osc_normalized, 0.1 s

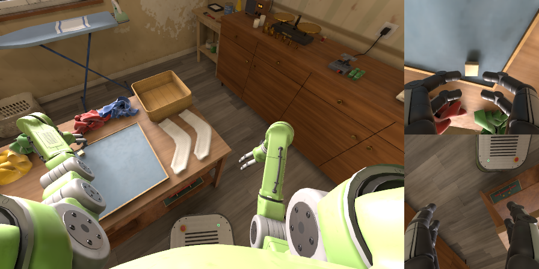R 359 -284 71, 0 0 -100, 0 100 0, 126, tips 18 -74 147, 18 74 147, -18 74 147, -18 -74 147. L 519 623 37, 10 10 -99, -71 70 0, 34, tips 18 25 130, 18 -25 130, -18 -25 130, -18 25 131. Base. Camera 103 -4 746, 55 -4 -84, -8 -100 0

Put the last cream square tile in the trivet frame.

[0.000, 0.000, 0.000, 0.000, 0.000, 0.000, -1.00, 0.000, 0.000, 0.000, 0.000, 0.000, 0.000, 0.000, 0.000, 0.000, 0.000, 0.000, 0.000, 0.000, 0.003, -0.014, 0.000, 0.000, 0.000, 0.46, 0.000, 0.000, 0.000, 0.000, 0.000, 0.000, 0.000, 0.000, 0.000, 0.000, 0.000, 0.000, 0.000, 0.000, 0.000]
